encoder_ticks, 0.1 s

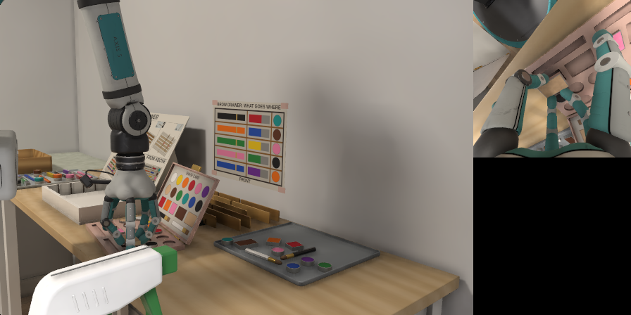R joints -15 25 140 0 15 10, 376 84 37, 0 0 -100, 100 7 0, 30, tips 0 -23 147, 94 -30 143, 13 19 146, -14 19 146, -101 -33 139. Torso joints 681. Base. Camera 178 -809 347, 44 88 -15, 90 -44 2
1881,2334,3643,2053,2214,2164,30,0,-23,147,94,-30,143,13,19,146,-14,19,146,-101,-33,139,681,0,0,2048

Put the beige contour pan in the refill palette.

1881,2349,3639,2053,2203,2164,15,0,-18,145,94,-30,143,12,15,145,-13,15,145,-102,-33,139,681,0,0,2048
